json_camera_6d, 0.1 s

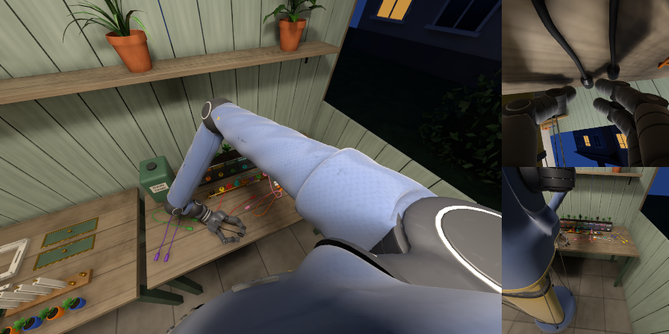R -62 343 850, 78 58 25, 52 -81 26, 25, tips 0 -25 177, 15 23 178, -15 23 178. Base. Camera 1736, 0 -66 -75
{"arm": {"position": [-0.062, 0.343, 0.850], "rotation": [-0.356, 0.069, 0.932, 0.520, -0.814, 0.259], "gripper": 0.025, "thumb": [0.000, -0.025, 0.177], "index": [0.015, 0.023, 0.178], "middle": [-0.015, 0.023, 0.178]}, "base": [0.000, 0.000, 0.000]}

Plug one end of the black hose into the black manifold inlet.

{"arm": {"position": [-0.062, 0.349, 0.858], "rotation": [-0.360, 0.067, 0.931, 0.521, -0.813, 0.260], "gripper": 0.019, "thumb": [0.000, -0.021, 0.176], "index": [0.015, 0.020, 0.178], "middle": [-0.015, 0.020, 0.178]}, "base": [0.000, 0.000, 0.000]}
